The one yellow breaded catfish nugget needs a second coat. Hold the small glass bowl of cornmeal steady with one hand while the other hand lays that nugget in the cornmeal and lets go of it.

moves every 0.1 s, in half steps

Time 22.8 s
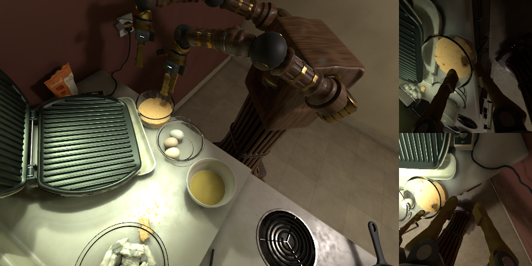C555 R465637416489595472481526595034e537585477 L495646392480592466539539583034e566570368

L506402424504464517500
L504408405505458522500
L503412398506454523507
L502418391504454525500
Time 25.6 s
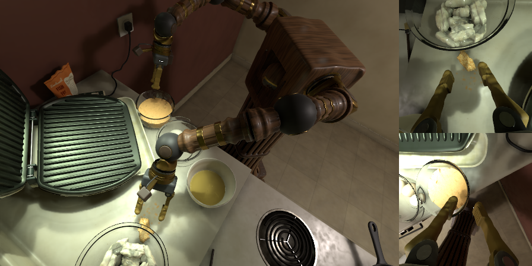C555 R483645398488595472481525595034e538582475 L494656280483581444402494521052e575576322

L507496502498500501500
hold
hold
hold
hold
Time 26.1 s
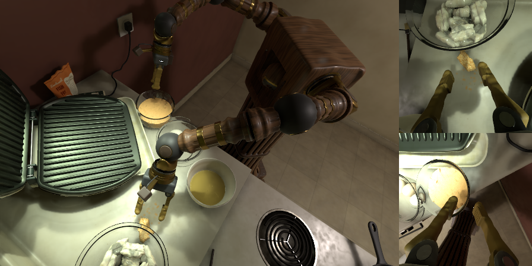C555 R483645398488595472481525595034e538582475 L494656280483581443402494521052e575576322

hold
R503500500
hold
hold
R504498502
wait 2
R504506502 L503502498
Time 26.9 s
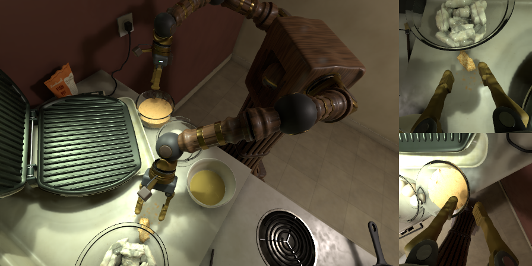C555 R483645398488595472481525595034e538582475 L494656280483581443402494521052e575576322

R506518501 L501510492
R504540499 L498526481
R505554496 L496538473
R505560496 L494544467
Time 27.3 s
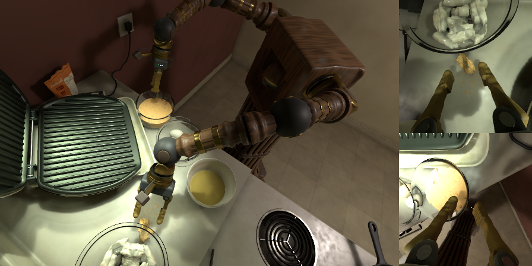C555 R483650398488595472481525595034e537585474 L492659278483581444402494521052e573581321

R505554496 L494544467
R505540496 L498538471
R506526498 L502532480
L506522488
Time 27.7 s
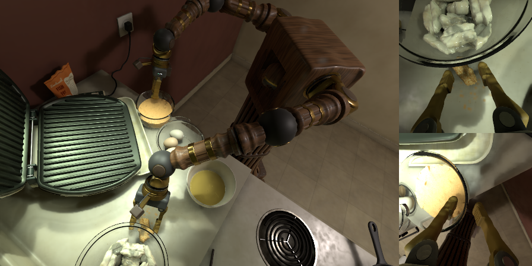C555 R483658397488595472481526595034e537589473 L490667272483581444402494521052e571590321

R507504502 L511514494
L512504498
hold
hold
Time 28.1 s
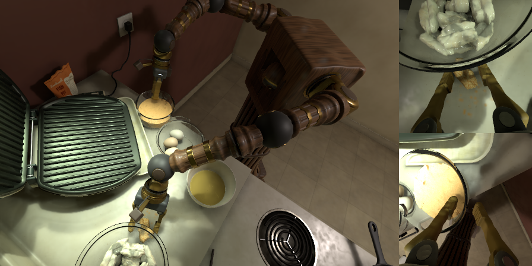C555 R483658397488595472481526595034e537589473 L490668271483581444402494521052e570593321

hold
R504498502500500500466 L511502501500502500470
hold
hold
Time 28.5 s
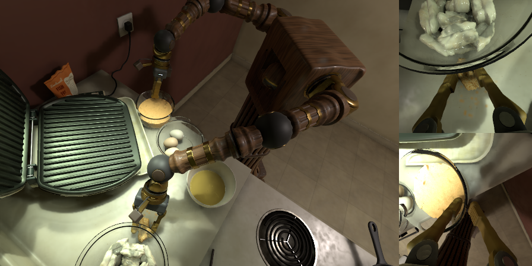C555 R483658397488595472481526595006e537589473 L490669271484581444402495521025e570593321

hold
R504498502
hold
L513494507
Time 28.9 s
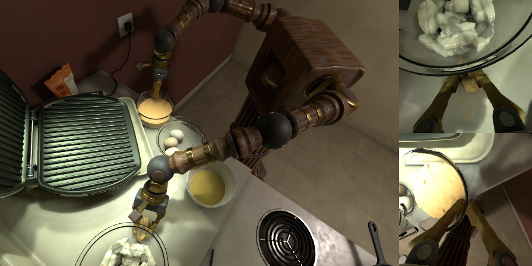C555 R483658397488595472480525595004e537589473 L489669271483581444402494521023e570594321

L515488509
L514472514498500501500
L516450523
L519428536
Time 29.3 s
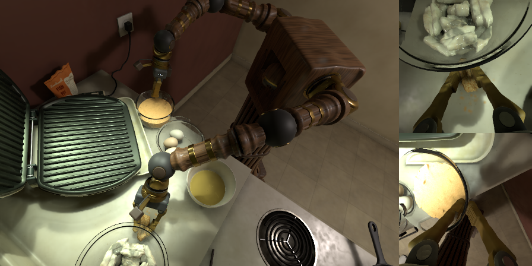C555 R483658397488595472480525595004e537589473 L490665272483581444402494521023e571590321

L523414548e500462513
L522416549
L520428541
L514450527
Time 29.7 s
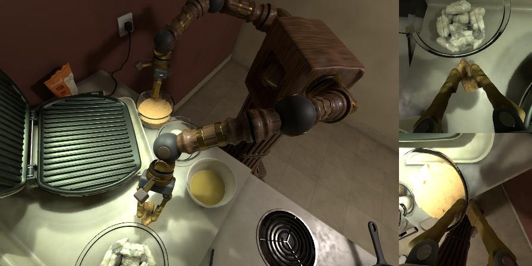C555 R483658397488595472480525595004e537589473 L492652279482581444403494521023e575577321

hold
hold
L507494502
hold
hold
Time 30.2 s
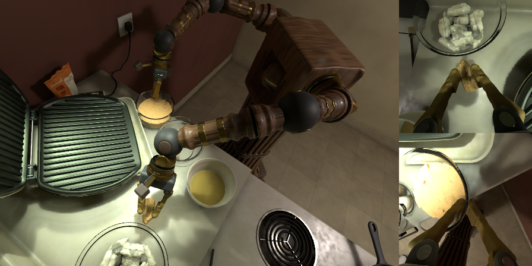C555 R483658397488595472480525595004e537589473 L493650280483581444402494521023e576575322

hold
L507484509502506499500
L506468521502512496500
L506438539505522491500
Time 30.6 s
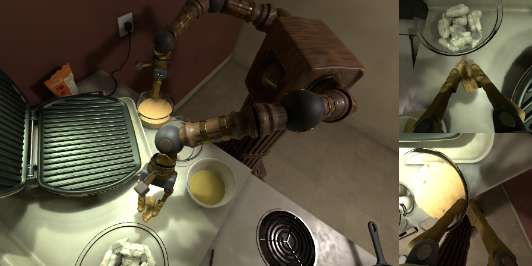C555 R483658397488595472480525595004e537589473 L493648282482582445403495525023e576573322

L507414556507532487500
L505392567510540484500
L506382575512544483500e506482508
L507380579513546482500
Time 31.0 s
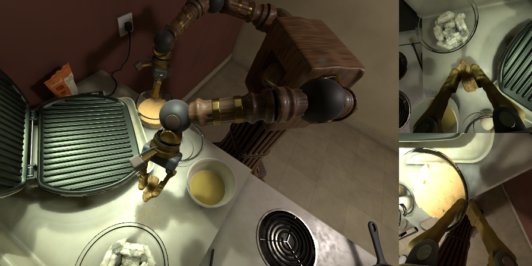C555 R483658397488595472480525595004e537589473 L492631292478586454411501545023e582564322

L506384585513546482500
L506398595513546482500
L505412609513548482500
L506432623513548482500
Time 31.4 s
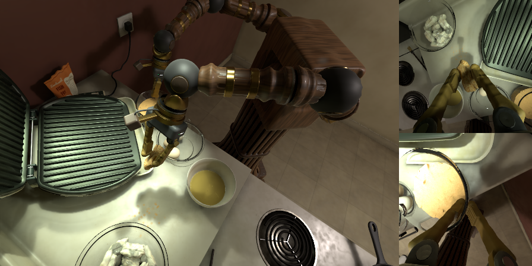C555 R483658397488595472480525595004e537589473 L493615307477591467426505567023e585558323

L506448633512548480500
L506464639512546480500e450524556
L506480641512546480500
L506500641513546482500
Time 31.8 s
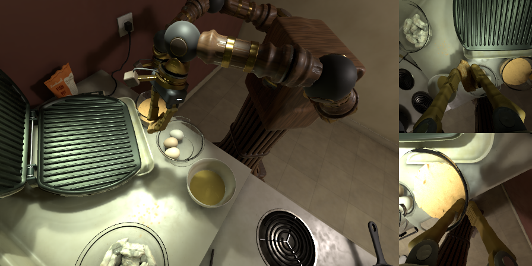C555 R483658397488595472480525595004e537589473 L492610330480596479446507584023e584556329

L508518642513546482500
L507532640513548482500
L507544637513548482500
L506560626513548482500e429572559
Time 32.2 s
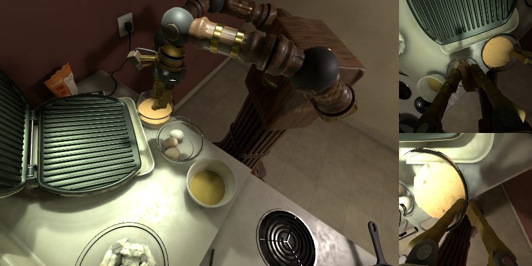C555 R483658397488595472480525595004e537589473 L493615352486599491471505596023e579557336

L507578615513546482500
L507596599513546482500
L509608588513546482500
L508614581513546482500
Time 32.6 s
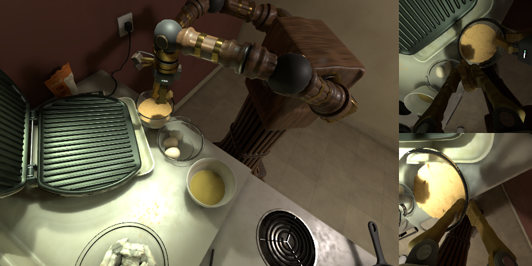C555 R483658397488595472480525595004e537589473 L493630368496600500497500600023e571566341

L509610572513542484500
L509590559510534487500
L509564544508526491500
L509536524
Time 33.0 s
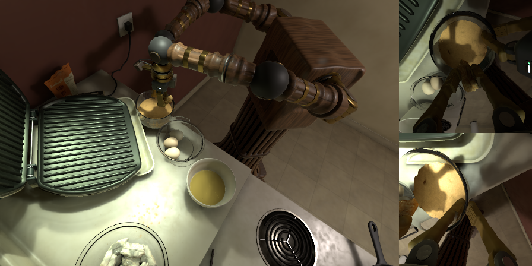C555 R483658397488595472480525595004e537589473 L493644377504600506515494599023e565576347

L509516511
hold
hold
hold
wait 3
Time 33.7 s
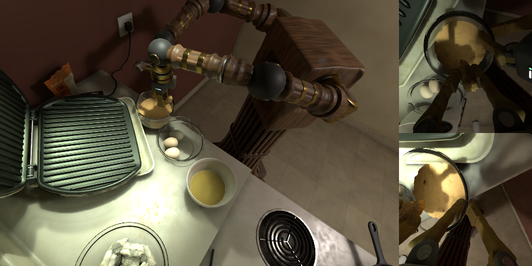C555 R483658397488595472480525595004e537589473 L493645378504600507517493598023e564578348

L507500497
hold
hold
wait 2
L507516499
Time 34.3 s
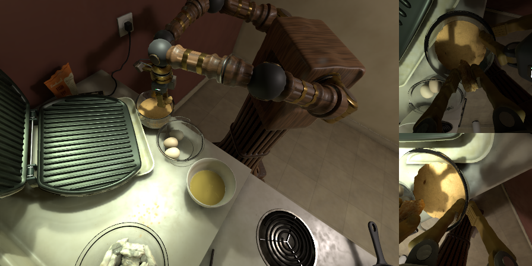C555 R483658397488595472480525595004e537589473 L493646378504600507517493598023e564578347

L507534499
L507560499e476570522
L507574499e475578520
L513574497
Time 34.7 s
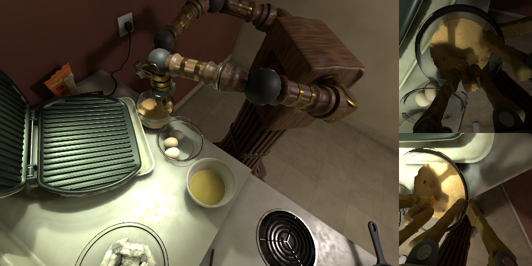C555 R483658397488595472480525595004e537589473 L493655378505600506517493598023e563582347

L517564496
L519544495
L516526495
L513514497498500501497
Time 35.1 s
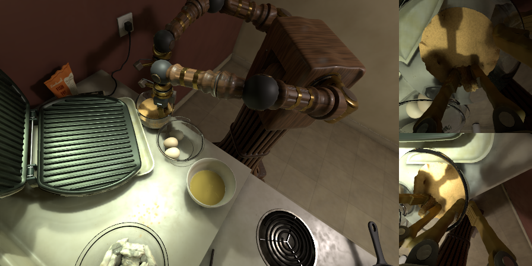C555 R483658397488595472480525595004e537589473 L494662377504600506517493598023e562585345

L510506500498500501510
hold
hold
hold
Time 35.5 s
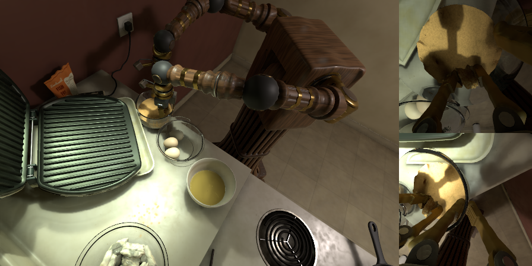C555 R483658397488595472480525595004e537589473 L495663377504600506517493598033e563585345

L506496498
L504488499
L504478499
L503464500
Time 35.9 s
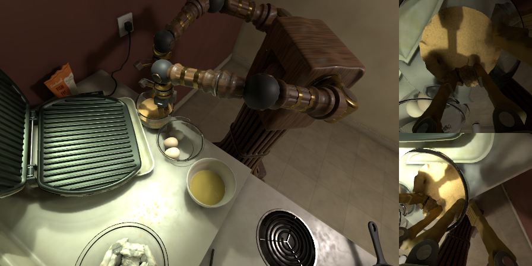C555 R483658397488595472480525595004e537589473 L495661377504600506517493598033e563584345

L501450502
L495432504
L491422505
L491424505
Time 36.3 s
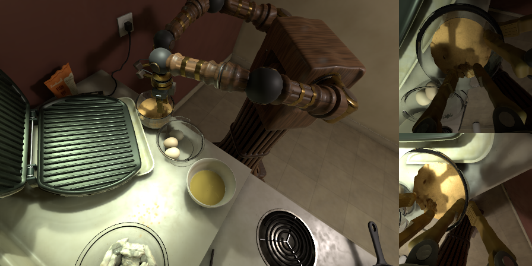C555 R483658397488595472480525595004e537589473 L493651378504600506517493598033e563581347

L495436504500502500500
L502460503
hold
hold
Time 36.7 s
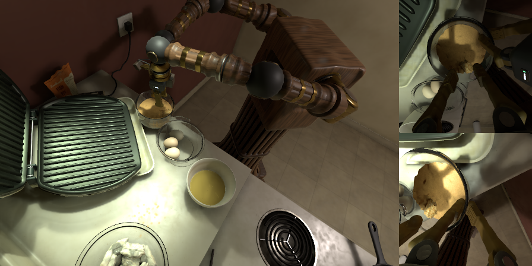C555 R483658397488595472480525595004e537589473 L491644379504600506518493598033e564578349

hold
L510500500
hold
R504498502498502501528
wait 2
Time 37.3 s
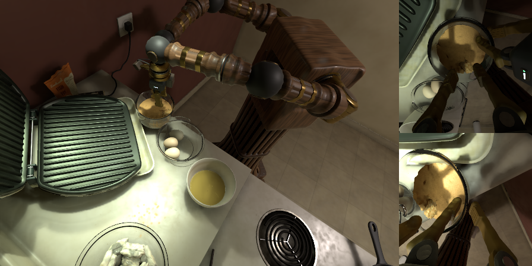C555 R483658397488595472481526595028e537589473 L491644378504600506518493598033e564578349

hold
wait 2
R505494503
R505484503
R504464512 L512500503497502500500
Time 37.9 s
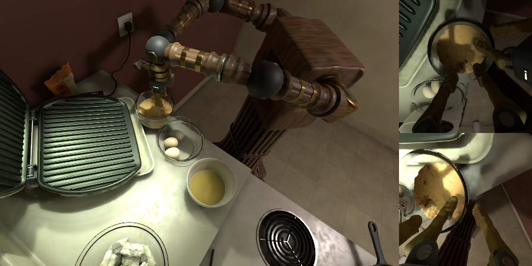C555 R483658397488595472481526595034e537589474 L491644378504600506518493598033e563578349

R500442523 L511500507494504502500
R497426544 L512502516488508504500
R491420566 L514504527479514509500
R486422588 L516508539474520513500
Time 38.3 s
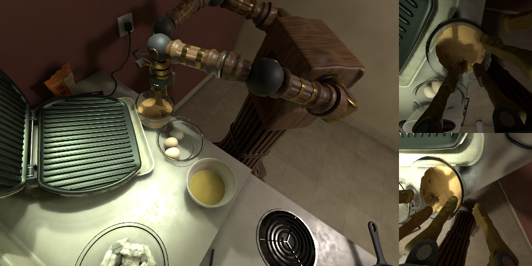C555 R482648402488595472481526595034e538584479 L491644380503600501521498598033e564577352

R483424603 L516508546468524515500e488518566
R482428609 L516508549467526516500
R482432609 L515508547467526516500
R485442597 L515508547467526516500
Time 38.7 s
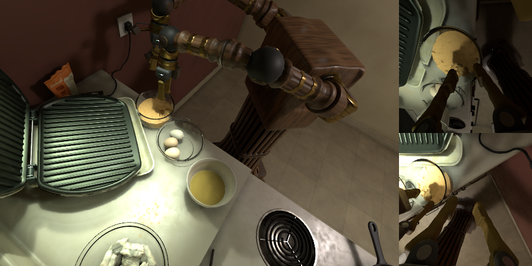C555 R478636418487595471481526595034e540579491 L493646388493598484533517593033e564574359

R490454577 L513510546468526515500
R494468551 L513520538472522512500
L510536525479516509500
L506552513487510506500
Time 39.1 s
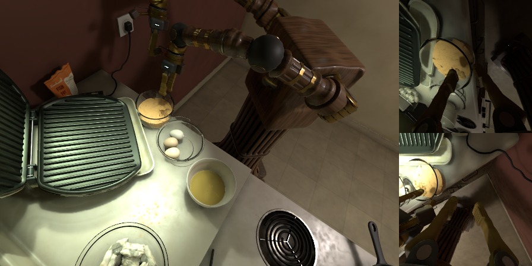C555 R476630428488595471481526595034e541578498 L494649394484594469543535583033e565573369

L504566502
L502566496
L502560493
L502546493
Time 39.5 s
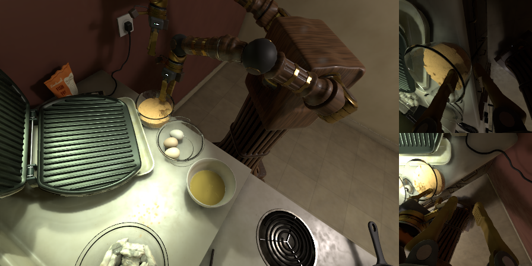C555 R476630429488595471481526595034e542578497 L494660395482593467544537581033e563578371

L503532495e484560502
L505518496
L504508499
hold
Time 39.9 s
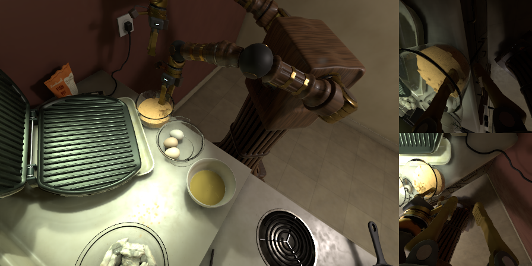C555 R476630429488595472481526595034e542578497 L493664394482593467544537582033e562581371

hold
hold
L507498499500500500467
hold
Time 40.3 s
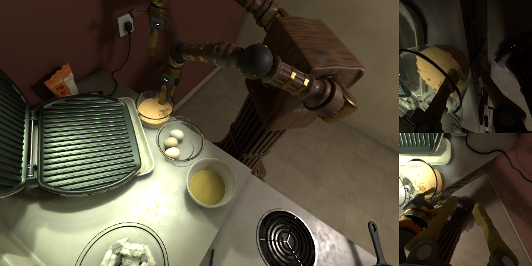C555 R476630429488595472481526595034e542578497 L493664394482593467544537582030e562581371

hold
hold
hold
hold
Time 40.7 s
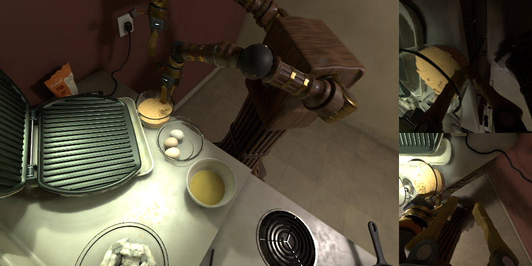C555 R476630429488595472481526595034e542578497 L493664394482593467544537582004e562581371

hold
L504492499498502501500
L504486499497502502500
L504472499
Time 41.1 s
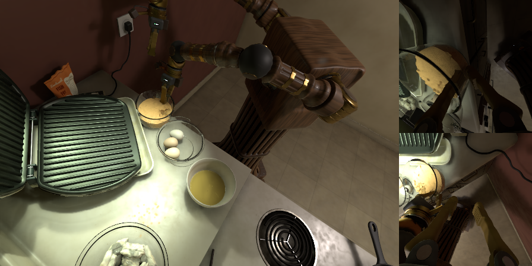C555 R476630429488595472481526595034e542578497 L493664394482593467544537582004e562581371

L504460499495500504500
L504452499
L506454498
L508458501
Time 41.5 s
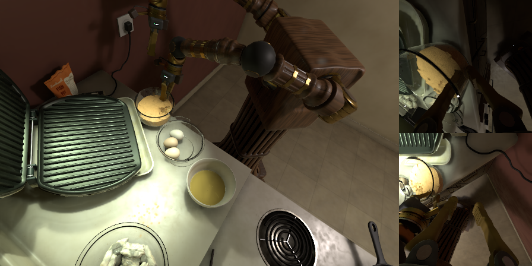C555 R476630428488595472481526595034e542578497 L493659394482593468544537582004e563578370

L508470501
R507498502
hold
hold
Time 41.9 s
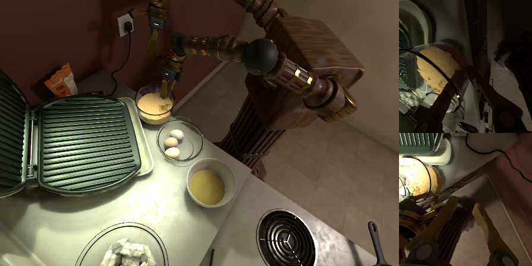C555 R476630429488595472481526595034e542578497 L493657394482593468544537582004e564576370

hold
hold
Re488512463
hold
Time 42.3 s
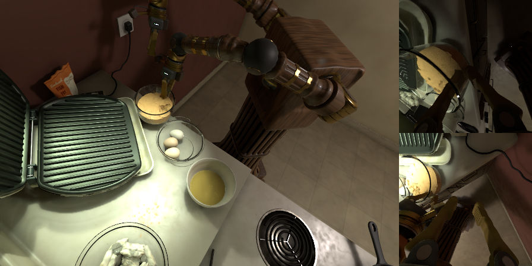C555 R476631429488595472481526595034e542578497 L493657394482593468544537582004e564576370

R508496501
L506490498493502503500
hold
L506490498491502505500
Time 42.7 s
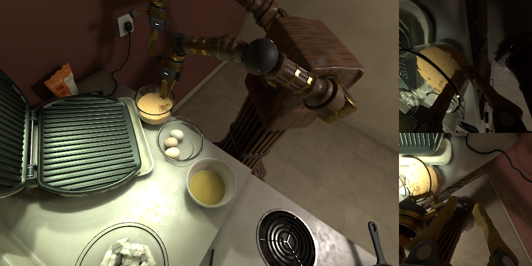C555 R476630428488595472481526595034e542577497 L493657394482593467544537581004e564576370

hold
L507490499493500503500
hold
L507492499
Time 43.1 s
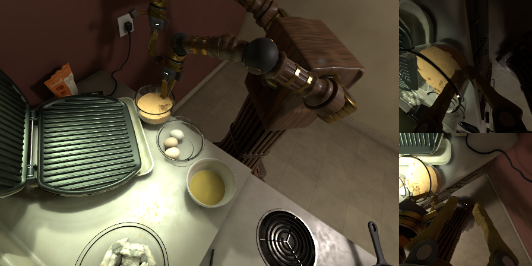C555 R476630428488595472481526595034e542577497 L493657394481592466544539581004e564576371

hold
L507492499493500503500
hold
hold
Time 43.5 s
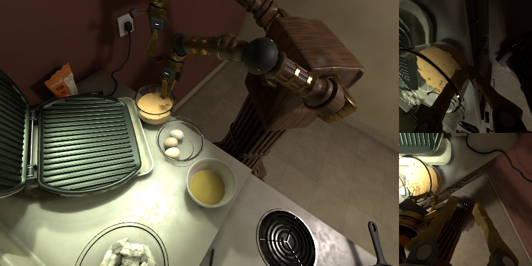C555 R476630428488595472481526595034e542577497 L493657394481592466544539581004e564576371

hold
R507498502 L506490498
hold
hold
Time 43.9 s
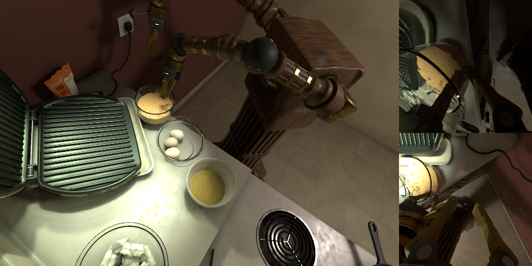C555 R476630429488595472481526595034e542577497 L493657394481592466544539581004e564576371

hold
hold
hold
hold
